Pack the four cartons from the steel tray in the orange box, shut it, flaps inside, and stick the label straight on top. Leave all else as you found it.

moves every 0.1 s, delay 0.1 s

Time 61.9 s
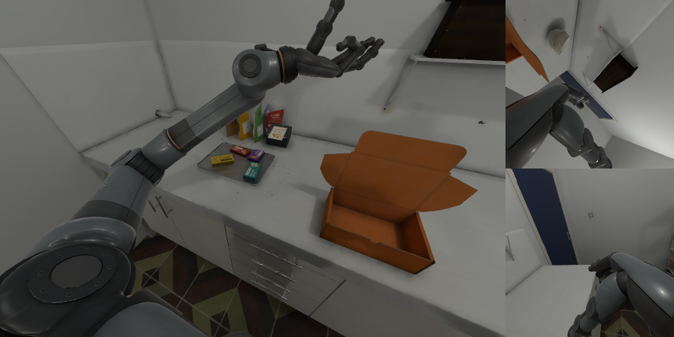C539 R634540229543566562586491450096t517487622i529606623m506607625r482607621e595575151 L550497360556419517418443500096t517513622i529394623m506393625r487460567e433568328 E524540

L477519563434500469500
L473534566435497468500
L468546566438492467500
L461553563442486468500e494502497
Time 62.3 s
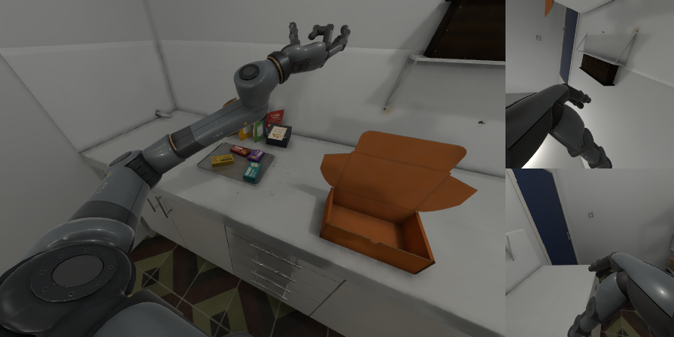C539 R634540229543566562586491450096t517487622i529606623m506607625r482607621e595575151 L539508390521454586404504526096t517513622i529394623m506393625r487460567e432570327 E524540

L453557557446482469500e491496497
L447560547450477470500e490495497
L445563536454474473500e492495498
L446563524458472475500e493496498
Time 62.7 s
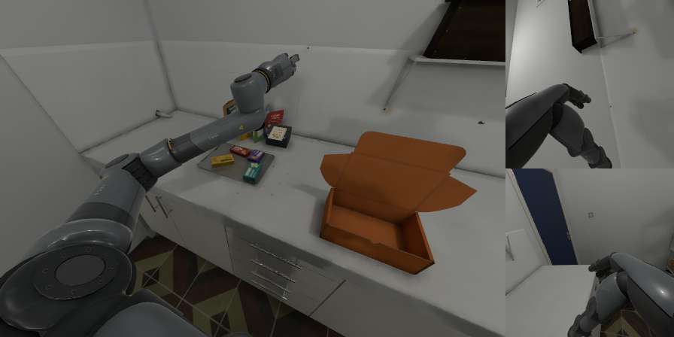C539 R634540229543566562586491450096t517487622i529606623m506607625r482607621e595576151 L517536414489529595418551475096t517513622i529394623m506393625r487460567e428568326 E524540

L448562513462471478500e492496497
L451559502465471481500e493498497
L454554494469470484500e494496498
L459548488472471488500e496496499
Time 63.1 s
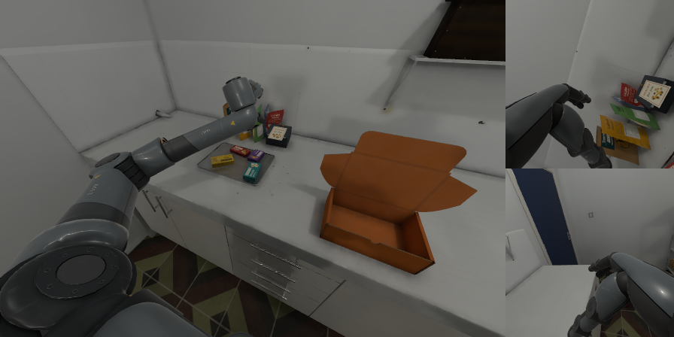C539 R634540229543566562586491450096t517487622i529606623m506607625r482607621e595576151 L494564417474579555457542420096t517513622i529394623m506393625r487460567e424567324 E524540

L463541484476472492500e497496499
L467533482480473495500e498494500
L471526482484476498500e499493501
L475520484488479500500e500495501
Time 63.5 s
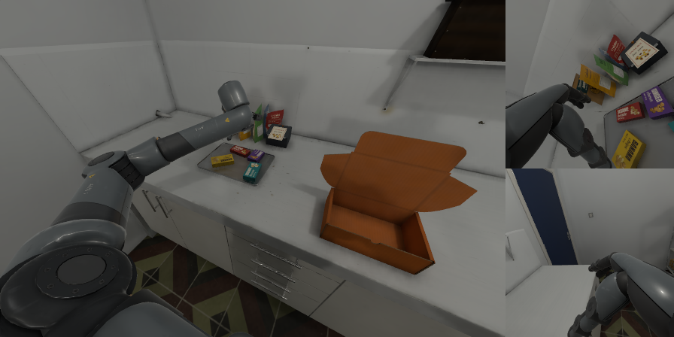C539 R634541229543566562586491450096t517487622i529606623m506607625r482607621e595576151 L479582408470595514498514401096t517513622i529394623m506393625r487460567e423565324 E524540

L479515486491481502500e500497500
L483511488493485502500e500495501
L487507491495489502500
L492504494497492502500
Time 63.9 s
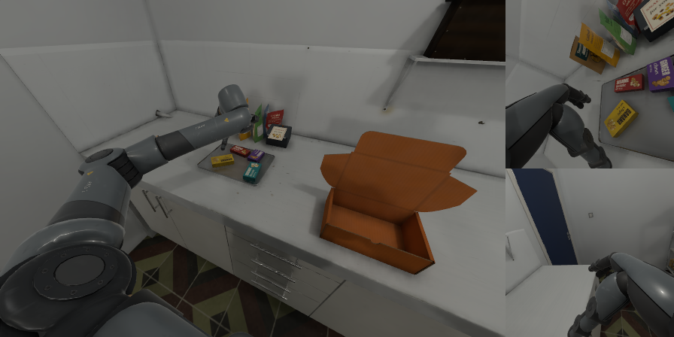C539 R634540229543566562586491450096t517487622i529606623m506607625r482607621e595575151 L470589402468595494524502403096t517513622i529394623m506393625r487460567e422563324 E524540

L496502497
L499500499499499500500
L499500500
L500500500500500500500
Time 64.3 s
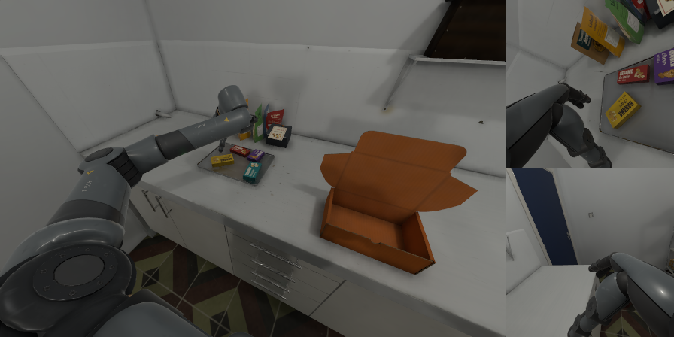C539 R634540229543566562586491450096t517487622i529606623m506607625r482607621e595575151 L468589400467594490529500404096t517513622i529394623m506393625r487460567e423563324 E524540

hold
L500504504t500496501i500503501m500504500
L501518517i500504501m500505500
L501530529500501500500t500496501
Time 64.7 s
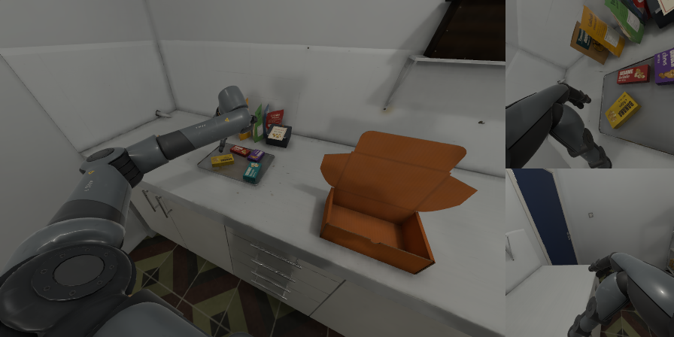C539 R634540229543566562586491450096t517487622i529606623m506607625r482607621e595575151 L468592404467594490529500404096t517510623i529397624m506396625r487460567e425565325 E524540

L501535534i500502501
L501531530501501500500m500501500
L501517517
hold
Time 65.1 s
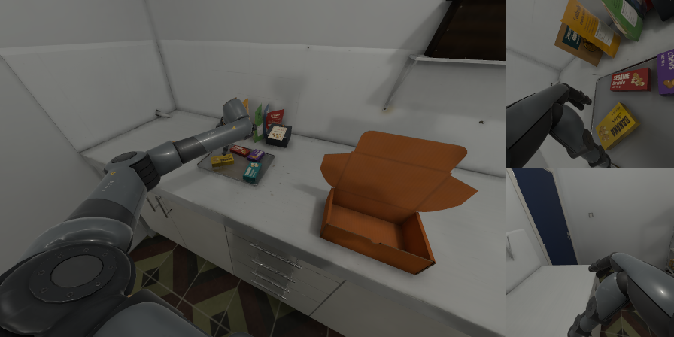C539 R634540229543566562586491450096t517487622i529606623m506607625r482607621e595575151 L469605415467594490528499404093t517508623i529398625m506398625r487460567e432568327 E524540

hold
L499500499
L500505501t500494501i500503500m500504500
L500517502500501500500t500493501i500504500m500505500
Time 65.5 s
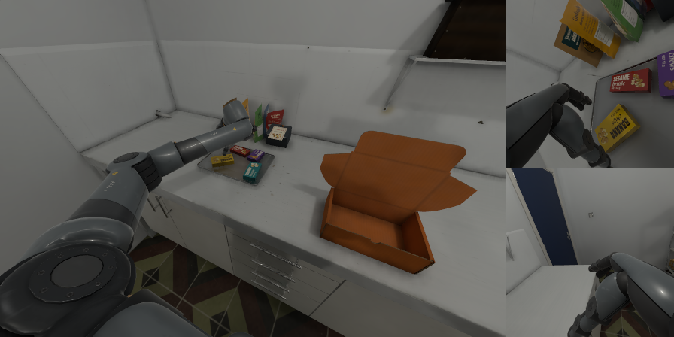C539 R634540229543566562586491450096t517487622i529606623m506607625r482607621e595575151 L469605415467594491528500404091t517507623i528400625m506399625r487460567e432569327 E524540

L500526502t500494500m500505500e499505498
L500526501t500496500i500503499m500505500e500506498
L500522501t500497500i500503500m500505500
L500521500500501500500t500495500i500504500m500505500
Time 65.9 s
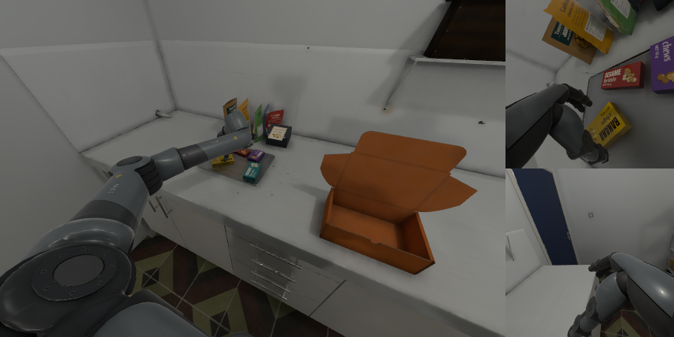C539 R634540229543566562586491450096t517487622i529606623m506607625r482607621e595576151 L469616416467594491527500404078t517500624i528405625m506406624r487460567e432572326 E524540

L499517500i500505500m500505500
L500509500t499496500m500505500
Lt499496500i500504500m500505500
Lt500496500i500505500m500505500
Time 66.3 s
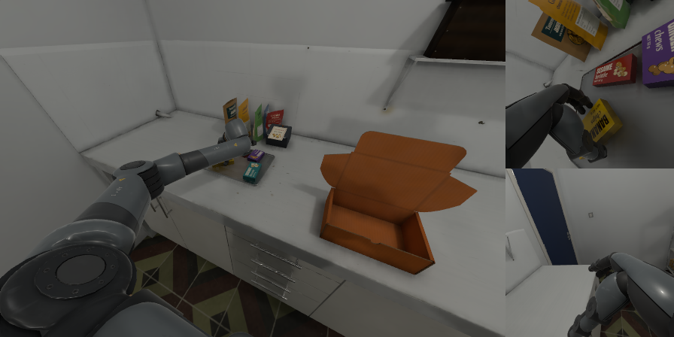C539 R634540229543566562586491450096t517487622i529606623m506607625r482607621e595576151 L469621416467594491526500404068t517495624i528410625m506412624r487460567e433574326 E524540

Lm500505500
Lt500497500i500504500m500505500
Lt500496500i500505500m500505500
Lm500505500
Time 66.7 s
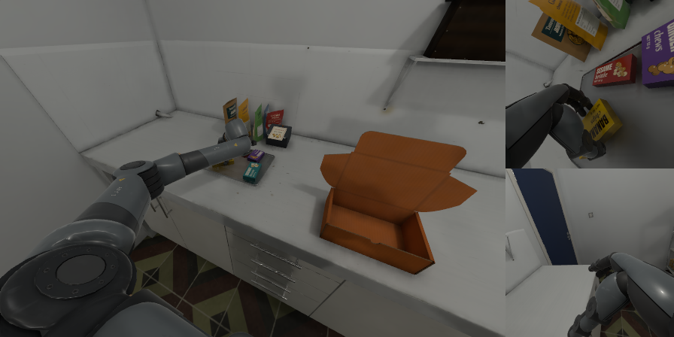C539 R634540229543566562586491450096t517487622i529606623m506607625r482607621e595576151 L469621416467594491526500404058t517491624i527415625m506418625r487460567e432574326 E524540

Lt500496500i500505500m500505500
Lt500501500i500505500m500499500
Li500501500m500499500
Lt500496500m500502500r500500499
Lt501490499i500502499m500505499r500500497
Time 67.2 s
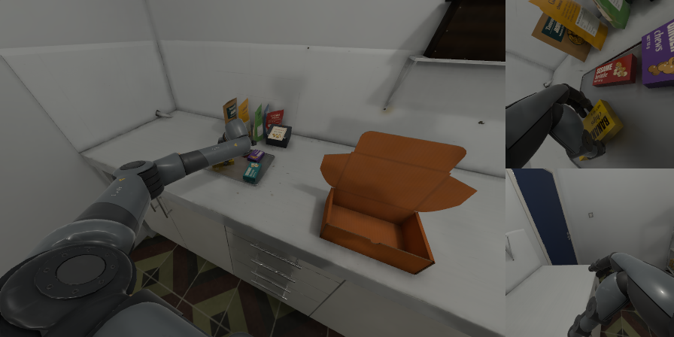C539 R634540229543566562586491450096t517487622i529606623m506607625r482607621e595576151 L469621416467594491526500404056t517492624i527419625m506419625r487460567e432574326 E524540

Lt501488499i500504500m500506499
Li500505500r500500497
Lt500489499i499507500m500507499r500500497
L500495500r500500497
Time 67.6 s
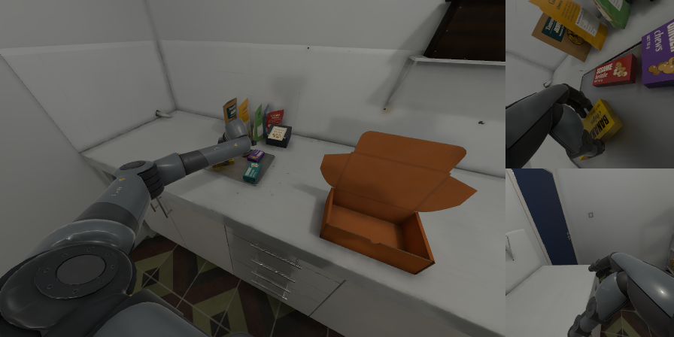C539 R634540229543566562586491450096t517487622i529606623m506607625r482607621e595576151 L469621416467594491526500404052t517489623i527418625m506420625r487460564e432574326 E524540

L500488499r500500497
L500475499m500504499r500500497
L500464500
L500471500r500499497
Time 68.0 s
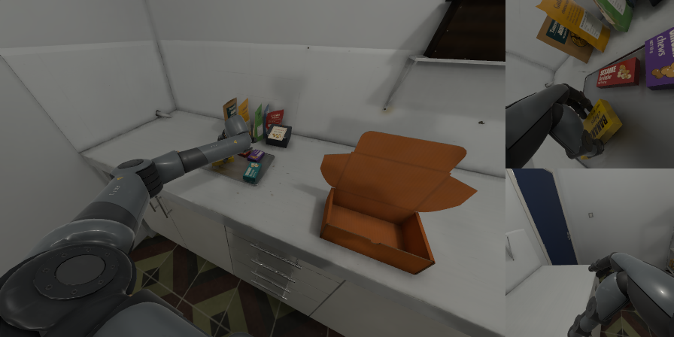C539 R634540229543566562586491450096t517487622i529606623m506607625r482607621e595576151 L469613415467594491526500404051t516488623i527419625m506423624r487460560e432571326 E524540

hold
L500499500
Lt502490499r500499499
L501500499
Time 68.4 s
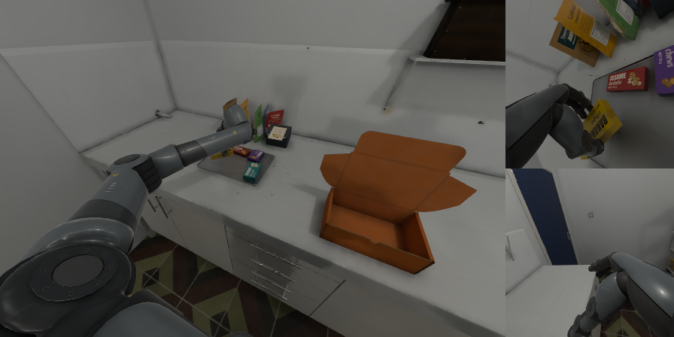C539 R634540229543566562586491450096t517487622i529606623m506607625r482607621e595576151 L469608415467594491526500404051t516488623i527419625m506423624r487459557e432570327 E524540

L515496484500509500500
L532492465500521500500e477497491
L540490454500527500500e474496489
L542490452500528500500e480496491
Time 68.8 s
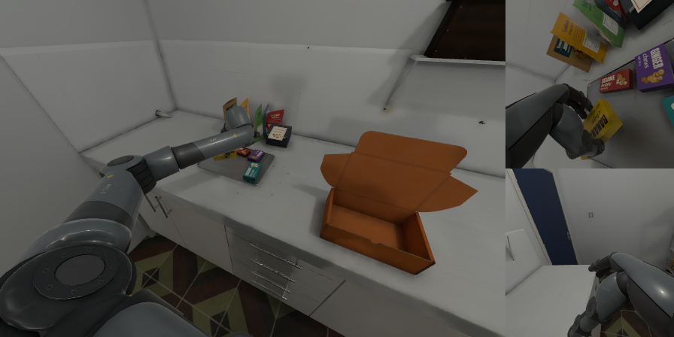C539 R634541229543566562586491450096t517487622i529606623m506607625r482607621e595576151 L478606406466594498506500400051t517488623i527419625m506423624r487458557e424569323 E524540

L543491452500528500500
L543491453499528500500
L542491453499528500500
L543491452499528500500
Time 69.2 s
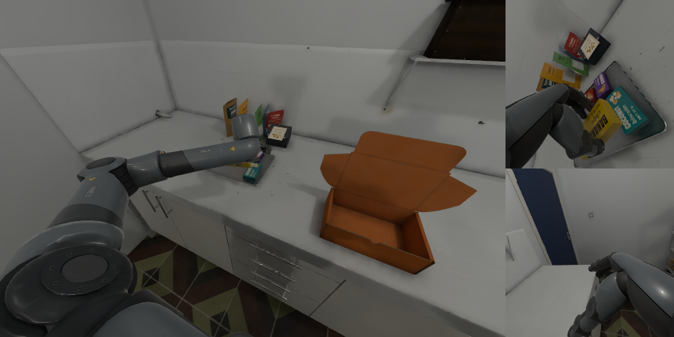C539 R634540229543566562586491450096t517487622i529606623m506607625r482607621e595576151 L496602386468594513465501406051t517488623i527419625m506423624r487458557e420568321 E524540

L543490452499528500500e500497501
L543490453499528500500
L542490453499528500500
L542491453499528500500
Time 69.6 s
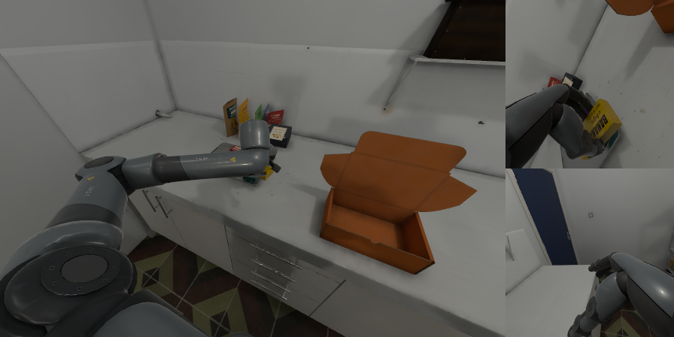C539 R634540229543566562586491450096t517487622i529606623m506607625r482607621e595576151 L515598366475594525430500428051t517488623i527419625m506423624r487458557e422568322 E524540

L543491455499528500500
L544492457499527500500
L548494461500526499500
L551496466500524499500e535502512
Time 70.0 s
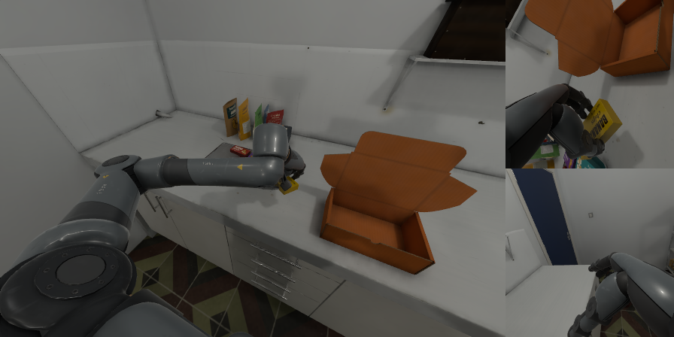C539 R634540229543566562586491450096t517487622i529606623m506607625r482607621e595576151 L534594347486594532407499463051t517488623i527419625m506423624r487458557e432570327 E524540

L554499472499522500500
L556500477499520500500
L558501479499519500500
L559501480500519499500
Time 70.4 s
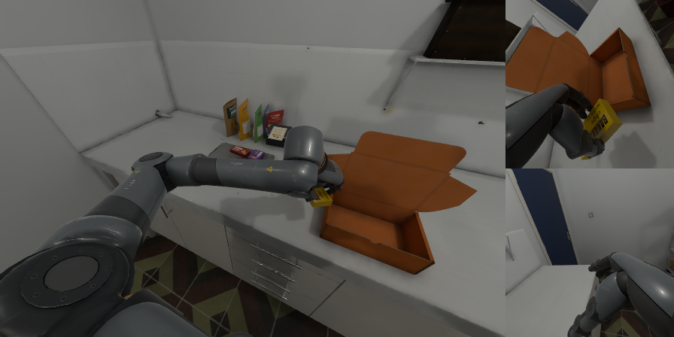C539 R634541229543566562586491450096t517487622i529606623m506607625r482607621e595576151 L558594335497594534400499494051t517488623i527419625m506423624r487458557e452570331 E524540

L559502480500519499500
L559502481500519499500
L558502482500519499500t500490500m500503500r500499500
L556503483500518499500
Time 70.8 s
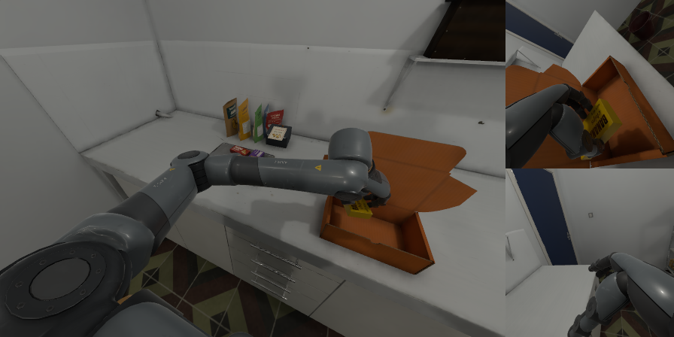C539 R634541229543566562586491450096t517487622i529606623m506607625r482607621e595576151 L584594326507594534403499523051t517488623i527419625m506423624r487458557e474569330 E524540

L545510486499514499500
L532520490500510499500
L517531496500506499500
L506538500
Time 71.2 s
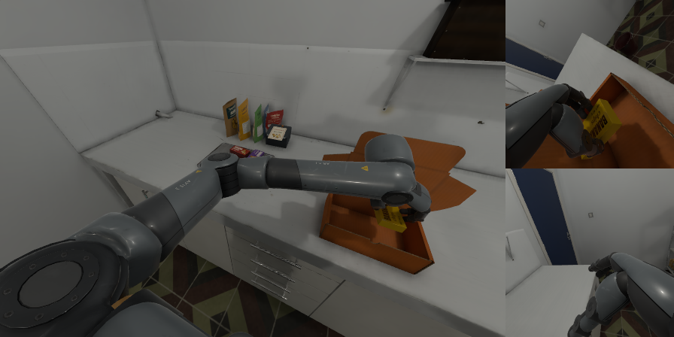C539 R634541229543566562586491450096t517487622i529606623m506607625r482607621e594576151 L602601320514594532409499542051t516488624i527419625m506423625r486457557e486570325 E524540

L501541501e499517496
L500539501e497514497
L499530501e497512497
L499519500
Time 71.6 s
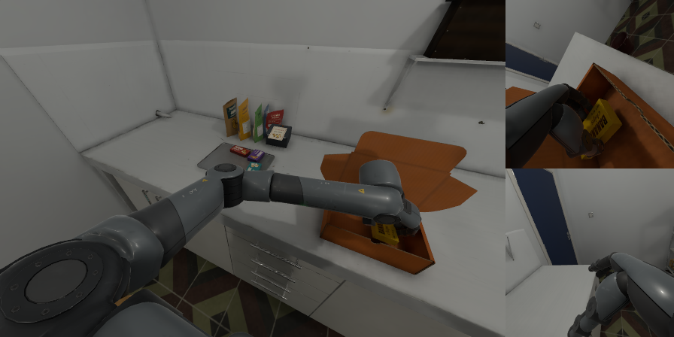C539 R634540229543566562586491450096t517487622i529606623m506607625r482607621e595575151 L603617320514594531409500542051t516488624i527419625m506423625r486457557e486576323 E524540

L499510500
hold
hold
hold
